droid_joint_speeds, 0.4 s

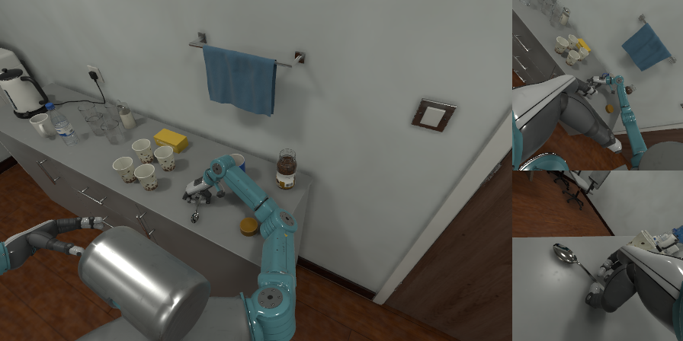R joints 87 25 -47 73 83 -80 -36, 664 -110 -2, 0 5 -100, 31 95 5, 8, tips 17 31 106, 18 64 107, 6 43 73. L joints 107 60 -20 135 115 -77 129, 366 111 335, -15 -96 -25, -90 3 43, 96, tips 15 12 123, 21 -106 124, 4 -106 125. Torso joints 99. Camera -50 -167 857, 68 -17 -71, -27 -96 -3

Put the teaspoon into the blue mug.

[-0.01, 0.00, 0.00, 0.01, 0.00, 0.01, 0.00, 0.89, 0.000, -0.006, 0.003, 0.000, 0.003, 0.003, 0.000, -0.001, 0.003, 0.00, 0.00, 0.00, 0.00, 0.00, 0.00, 0.00, 0.00, 0.000, 0.000, 0.000, 0.000, 0.000, 0.000, 0.000, 0.000, 0.000, 0.000]
